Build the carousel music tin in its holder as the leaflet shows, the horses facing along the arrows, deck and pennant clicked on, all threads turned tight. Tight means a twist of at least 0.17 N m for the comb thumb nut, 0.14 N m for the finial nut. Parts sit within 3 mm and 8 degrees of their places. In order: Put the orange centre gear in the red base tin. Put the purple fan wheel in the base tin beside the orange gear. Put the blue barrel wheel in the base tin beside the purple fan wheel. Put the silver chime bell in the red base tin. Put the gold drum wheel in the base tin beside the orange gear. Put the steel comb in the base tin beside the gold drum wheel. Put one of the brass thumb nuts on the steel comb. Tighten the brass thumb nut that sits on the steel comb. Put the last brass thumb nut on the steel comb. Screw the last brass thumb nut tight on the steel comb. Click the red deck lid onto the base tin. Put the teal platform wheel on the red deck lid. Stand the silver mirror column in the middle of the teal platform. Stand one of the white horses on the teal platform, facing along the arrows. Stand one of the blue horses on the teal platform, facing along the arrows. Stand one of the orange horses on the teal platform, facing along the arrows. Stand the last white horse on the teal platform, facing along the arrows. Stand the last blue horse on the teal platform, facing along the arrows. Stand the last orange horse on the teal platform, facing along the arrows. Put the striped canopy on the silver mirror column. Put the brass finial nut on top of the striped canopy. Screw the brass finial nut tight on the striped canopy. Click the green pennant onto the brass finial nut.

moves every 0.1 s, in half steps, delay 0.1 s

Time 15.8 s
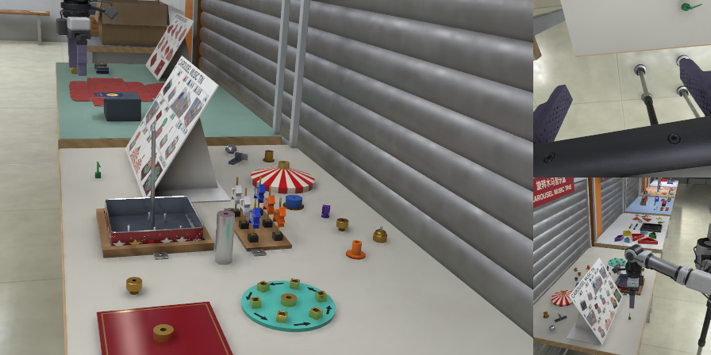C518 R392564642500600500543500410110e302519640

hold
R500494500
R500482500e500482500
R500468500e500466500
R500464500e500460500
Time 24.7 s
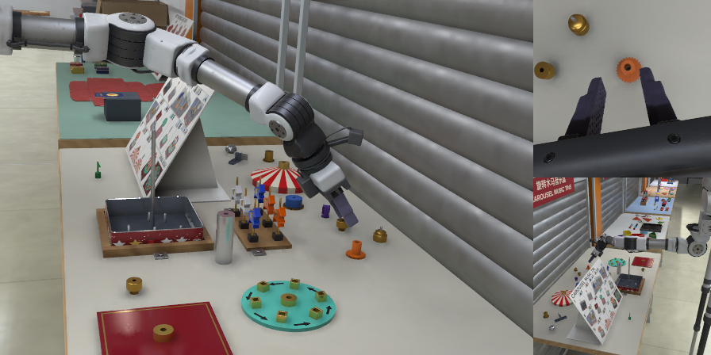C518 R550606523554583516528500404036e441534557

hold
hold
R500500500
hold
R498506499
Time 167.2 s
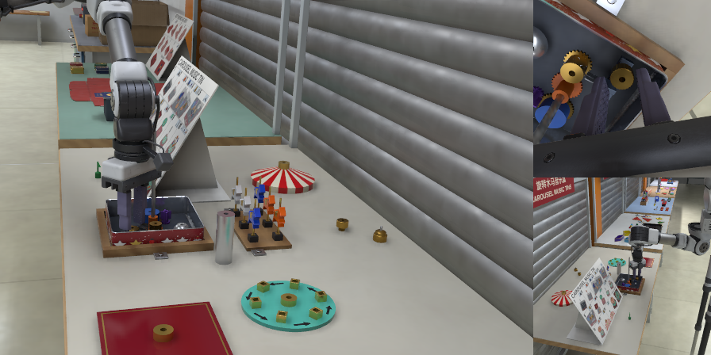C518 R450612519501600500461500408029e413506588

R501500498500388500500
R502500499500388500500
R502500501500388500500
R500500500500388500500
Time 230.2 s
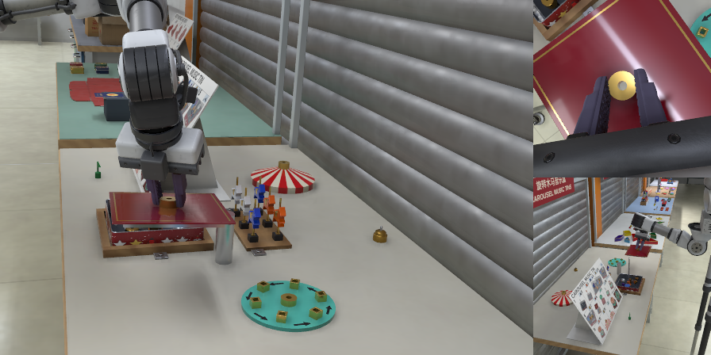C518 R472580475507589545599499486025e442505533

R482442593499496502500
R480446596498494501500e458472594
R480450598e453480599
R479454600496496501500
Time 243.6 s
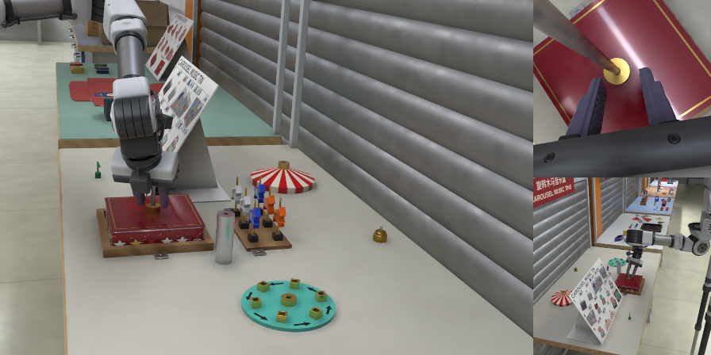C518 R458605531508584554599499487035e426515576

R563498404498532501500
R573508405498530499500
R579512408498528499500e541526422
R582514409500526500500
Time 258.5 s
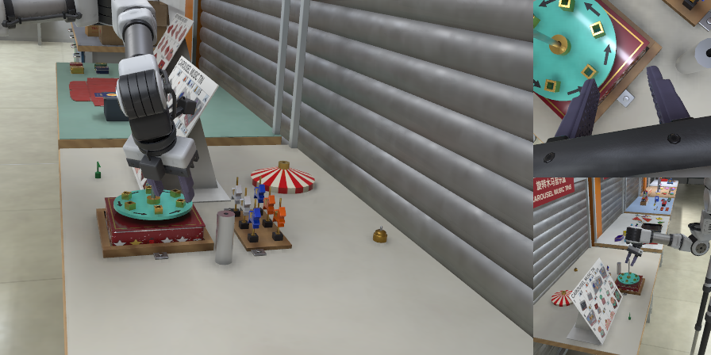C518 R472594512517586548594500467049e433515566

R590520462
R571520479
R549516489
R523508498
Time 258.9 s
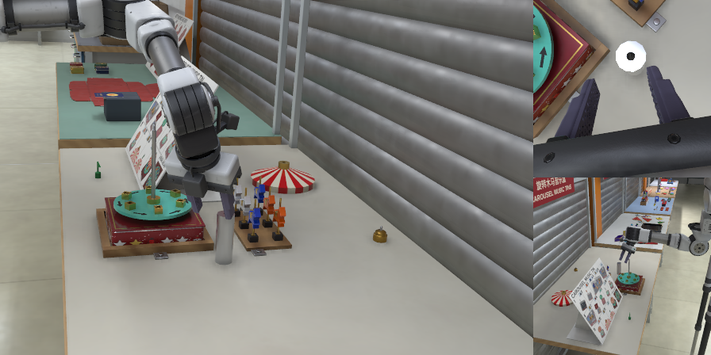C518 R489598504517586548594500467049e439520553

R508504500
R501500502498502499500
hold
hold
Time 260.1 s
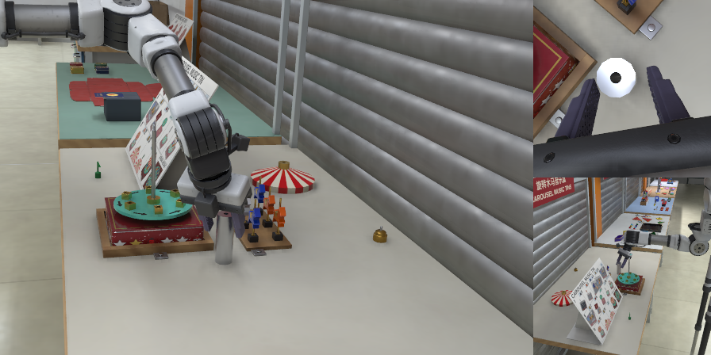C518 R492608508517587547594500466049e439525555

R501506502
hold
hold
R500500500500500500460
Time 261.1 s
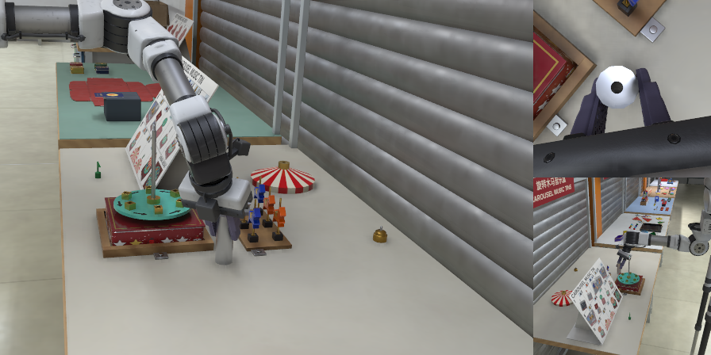C518 R493610509517587547594500466029e439526555

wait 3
R500490500
R498476501
R494452507
R487432511502502501500e486462525
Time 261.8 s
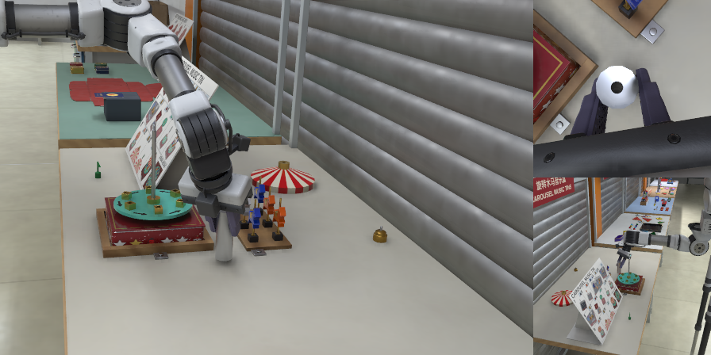C518 R492607509517587547594500466029e439525556

R478412519e479452536
R468404524500502500500
R462402531500502500500
R456404535500504500500
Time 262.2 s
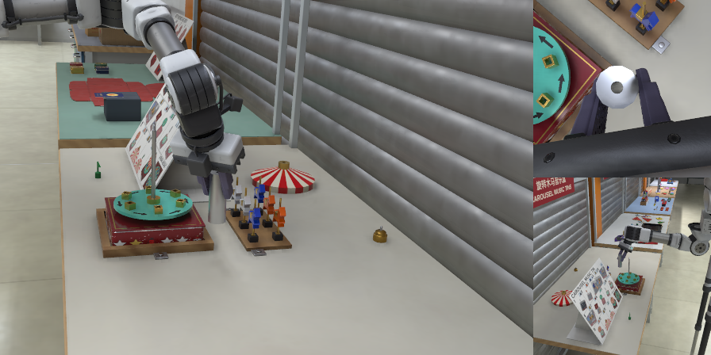C518 R488589513519587546593499464029e435515562

R453406539
R449410541499502502500
R445414545498500501500
R442418548498498501500
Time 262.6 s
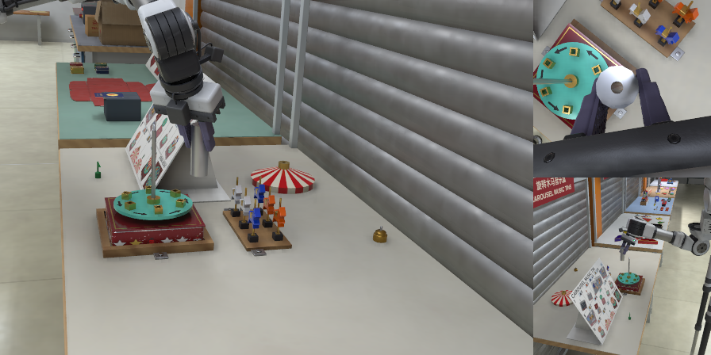C518 R478570521520587545592499462029e426503572

R438420549499496502500e435458552
R436428550499494502500
R434442548499490502500
R437460544502488501500
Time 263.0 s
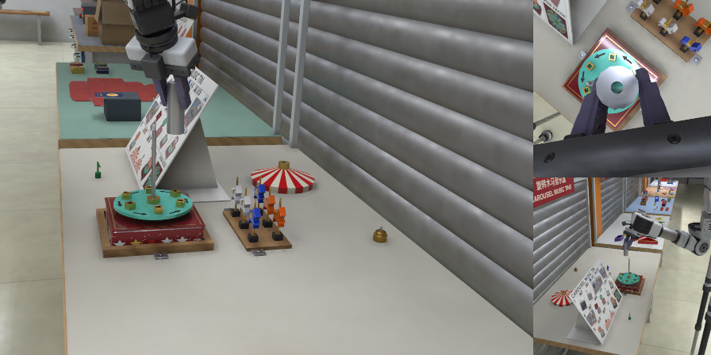C518 R466555531518588545593498464029e412494583

R452480530502490501500
R470494518502494501500
R485500508
hold
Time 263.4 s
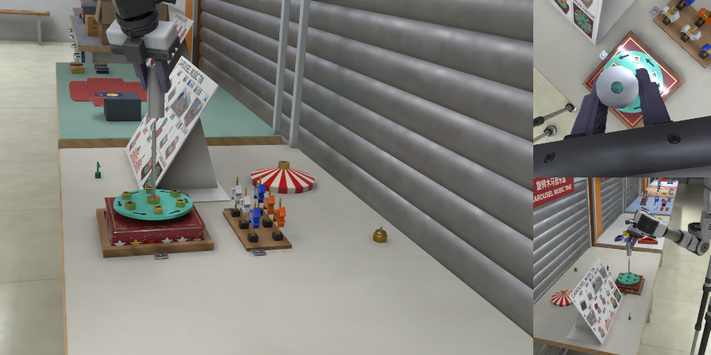C518 R457551537516587546595499470029e403490588

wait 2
R502502501
R502506501
R500512500
R501518498
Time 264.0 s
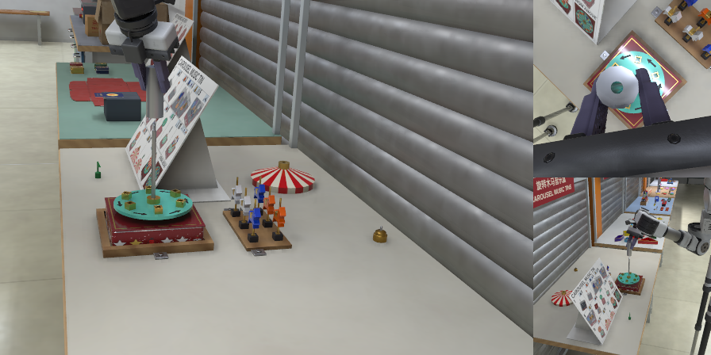C518 R457551537516587546595499470029e403490588

R500522500
R500522500
R500522500
R500520500
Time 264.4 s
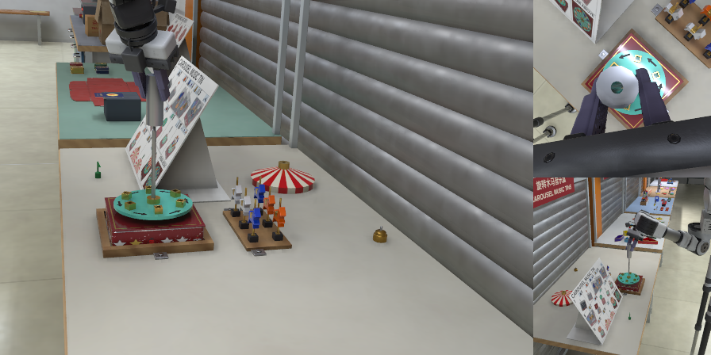C518 R457555537516587547595499470029e404492589

R500514500
R500510500
hold
hold
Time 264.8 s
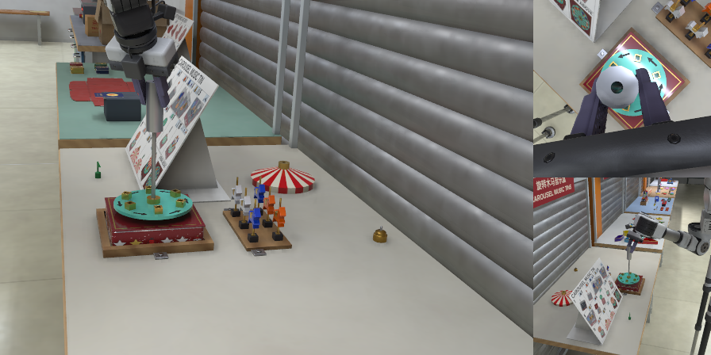C518 R457558537516587547595499470029e405493589

R500506500
R500504500
R499502502
hold
hold
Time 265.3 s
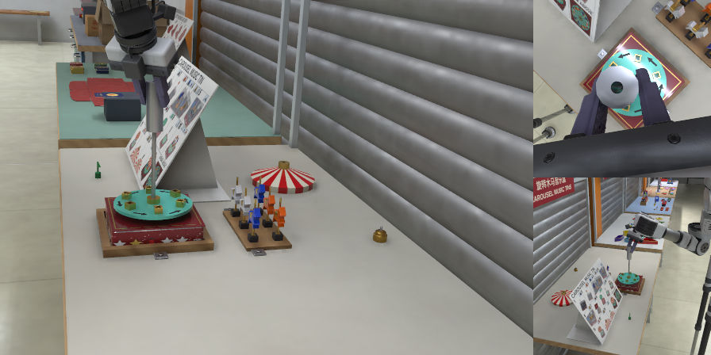C518 R457558537516587547595499470029e405493589

hold
R498502501
hold
R498502499
R499502498
hold
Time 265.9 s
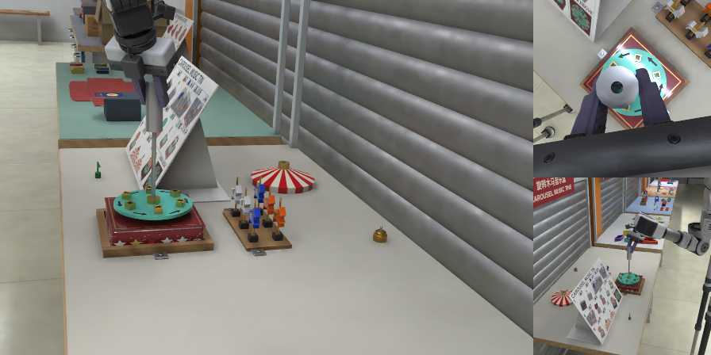C518 R457558537516587547595498470029e404493589

R501502498
R502500499
hold
R502500501
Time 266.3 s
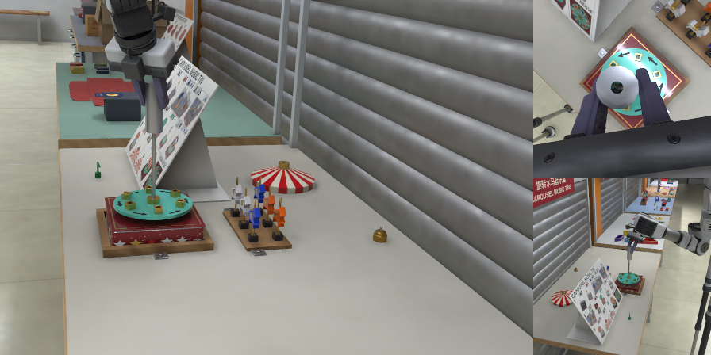C518 R457558537516587547595499470029e405493588

R502500501
R503500503
hold
R499500502
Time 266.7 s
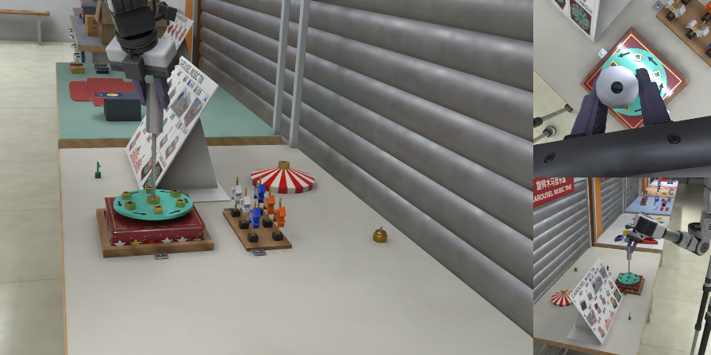C518 R457558537515587546595499470029e405493588

hold
R498502499
hold
R500502500
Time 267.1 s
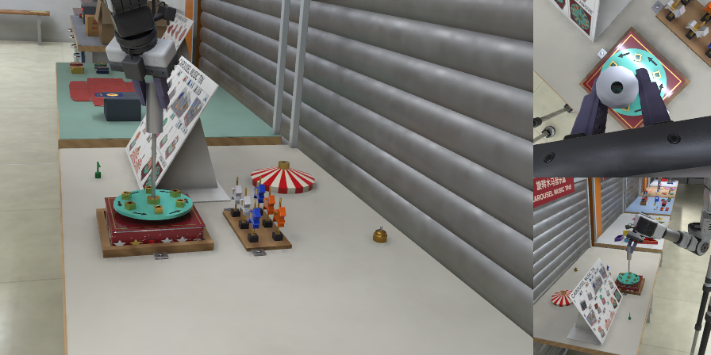C518 R457558537516587546595499470029e405493589

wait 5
R500502500
hold
hold
hold
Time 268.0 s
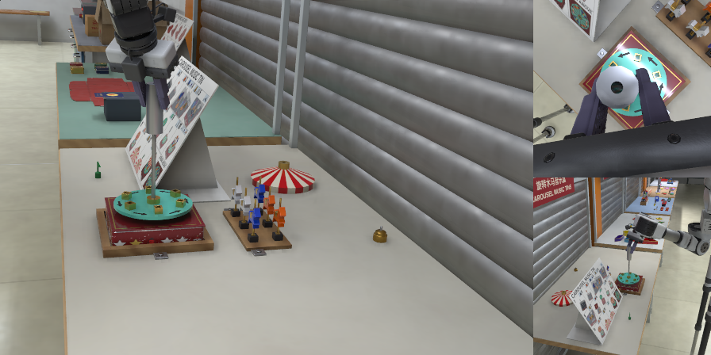C518 R457559537516587547595499470029e405493589

R500510500
R500526500
R500548500
R500564500
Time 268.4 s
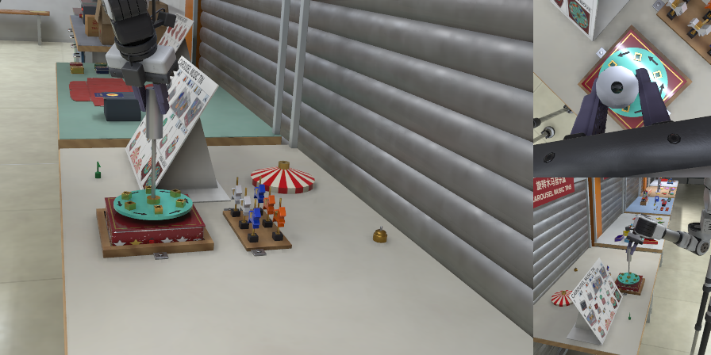C518 R457562537516587547595499470029e405494589

R500576500
R500580500
R500580500e520548504
R500578500
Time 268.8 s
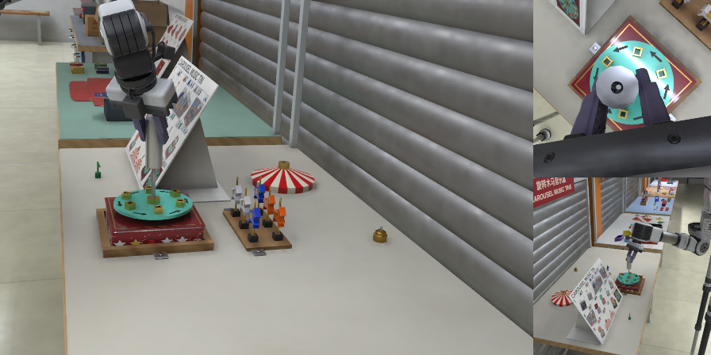C518 R457577537516587547595499470029e409500589

R500568500
R500552500
R500532500
R500518500
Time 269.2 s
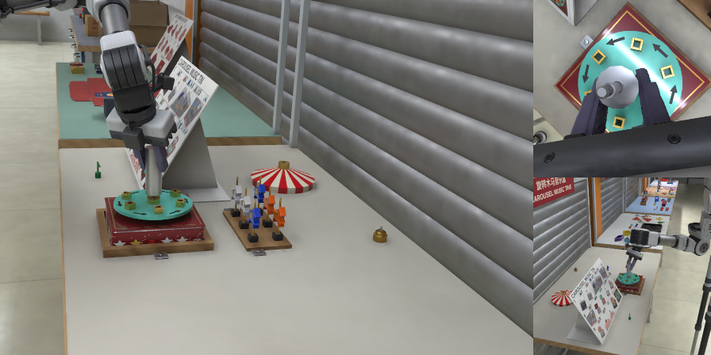C518 R457590537516587547595499470029e413509588

hold
hold
R500500500500500500510
hold
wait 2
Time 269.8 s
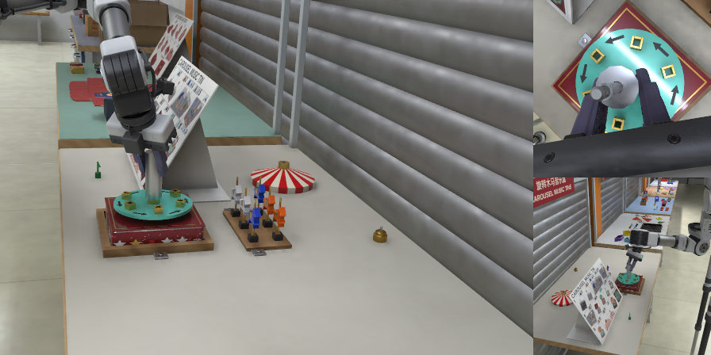C518 R457591537516587547595499470034e414510588

hold
hold
R499498496
R496492491
R495484482
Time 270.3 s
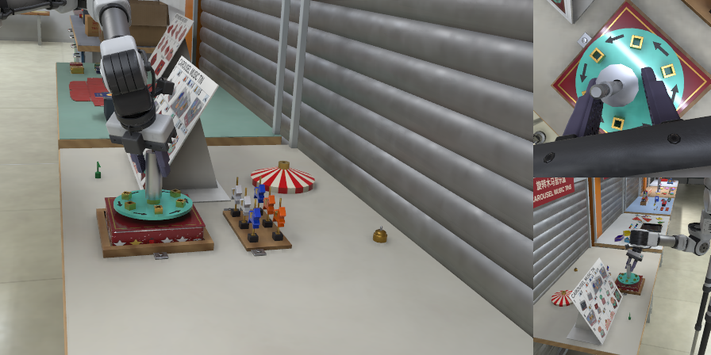C518 R457591536516587547595499470039e414509588

R493478475
R494476471500498500500
R496476470499496502500
R504480470498492501500
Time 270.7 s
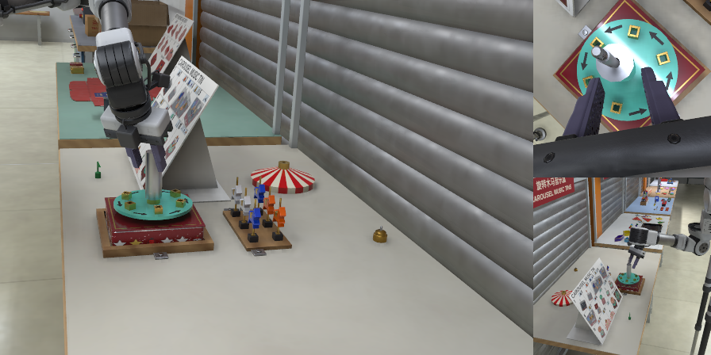C518 R456587531515587547596499470039e416508586

R518484472498486501500
R538492478496476501500
R559500482496468501493
R579512494496464501500e536512461
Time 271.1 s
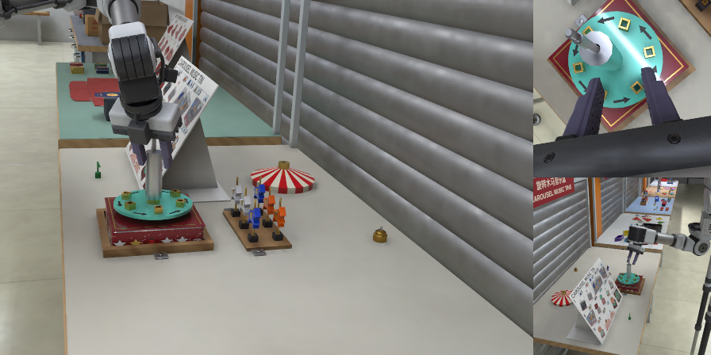C518 R461584526509588546598499482039e420508581

R591520503496464499500e536502456
R595528517496466499500e533510459
R596532528497468497500
R593536537498472499500
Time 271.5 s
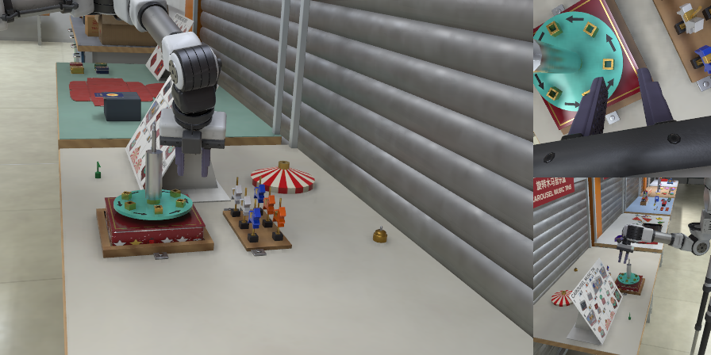C518 R478589527497589545600500507032e427510573

R590538543498476499500
R583536543499480498500
R575534543499482498500
R557526533499486498500
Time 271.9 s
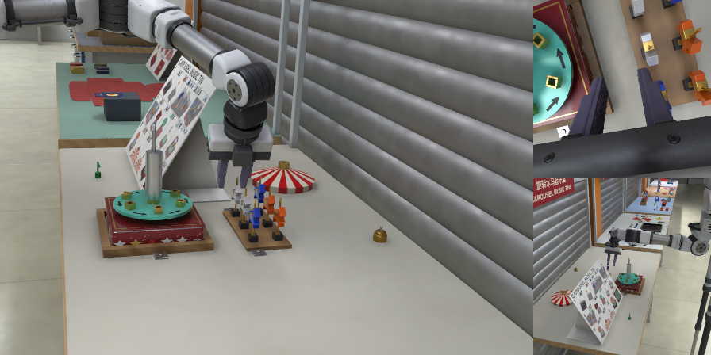C518 R495596535489590542597500524032e433518567

R537518523499490498500
R518510511
hold
hold
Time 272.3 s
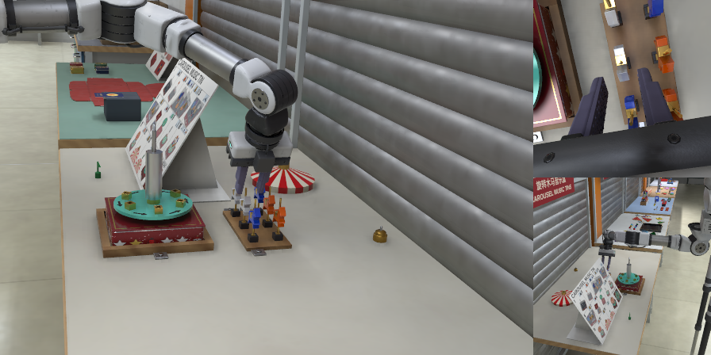C518 R502599539487590541595500530032e435522563

hold
R499508504
R498516508
R496532513
R495542517
